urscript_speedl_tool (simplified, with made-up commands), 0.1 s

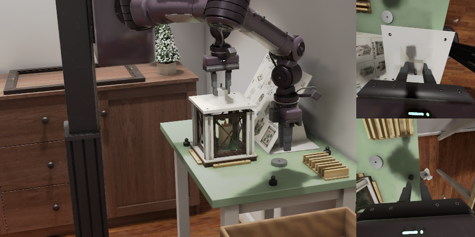R 287 549 1401, 0 100 1, 24 0 -97, 22. L 126 454 1667, 1 100 0, -97 1 -23, 33. Base. Camera 682, -1 31 95, 100 4 0

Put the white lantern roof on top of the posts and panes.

right: speedl(in_tool([0.000, 0.000, 0.000, 0.00, 0.00, 0.00]), a=5)
right: rq_move(205)
left: speedl(in_tool([0.003, 0.000, 0.031, 0.00, 0.00, 0.00]), a=5)
left: rq_move(254)
set_base([0.000, 0.000, 0.00])
